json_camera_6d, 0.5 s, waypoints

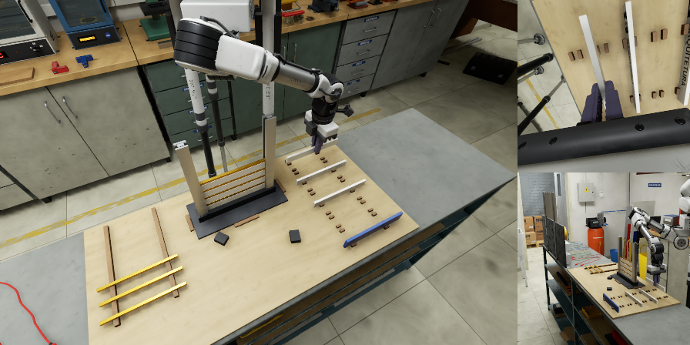R 195 -85 868, 2 65 76, 45 67 -59, 7. Base. Camera 695, -2 -66 -75
{"arm": {"position": [0.195, -0.085, 0.868], "rotation": [0.894, -0.352, 0.279, 0.448, 0.670, -0.591], "gripper": 0.007}, "base": [0.000, 0.000, 0.000]}

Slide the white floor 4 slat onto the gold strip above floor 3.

{"arm": {"position": [0.110, -0.185, 0.725], "rotation": [0.893, -0.351, 0.281, 0.449, 0.672, -0.588], "gripper": 0.000}, "base": [0.000, 0.000, 0.000]}
